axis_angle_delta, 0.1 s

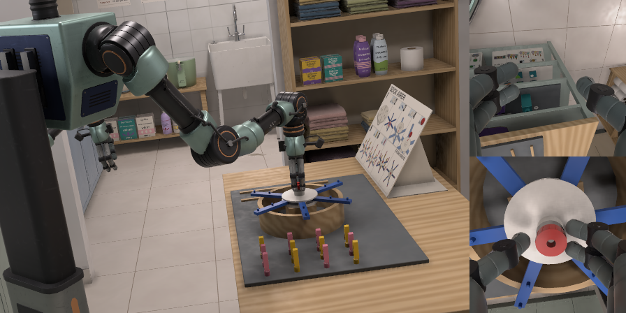R 538 -361 130, 0 0 -100, -86 -51 0, 33, tips 0 -25 145, 12 25 146, -12 24 146. L 418 279 174, 25 0 -97, 79 58 20, 54, tips 0 36 145, 12 -35 147, -12 -35 146. Base. Camera -959 -1310 789, 75 59 -30, 58 -80 -12

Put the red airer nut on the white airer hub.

right position: -0.1 0.1 0.2; rotation: 0.00 0.00 1.00 29.6; gripper: 3.8; thumb: 0.0 -0.2 0.1; index: 0.0 0.2 0.1; middle: 0.0 0.4 0.0
left position: -0.1 0.0 0.0; rotation: 0.44 0.89 0.06 0.1; gripper: 5.5; thumb: 0.0 0.0 0.0; index: 0.0 0.0 0.0; middle: 0.0 0.0 0.0
base: 0.0 0.0 0.0
